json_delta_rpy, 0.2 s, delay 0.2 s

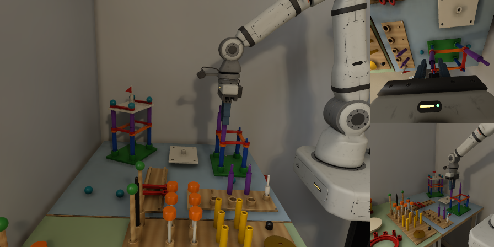R 455 -5 190, 0 0 -100, 2 -100 0, 30. Camera 585 856 433, 0 -96 -29, -100 -1 4

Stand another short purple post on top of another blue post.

{"arm": {"position": {"x": -2.7, "y": 43.5, "z": -10.4}}}
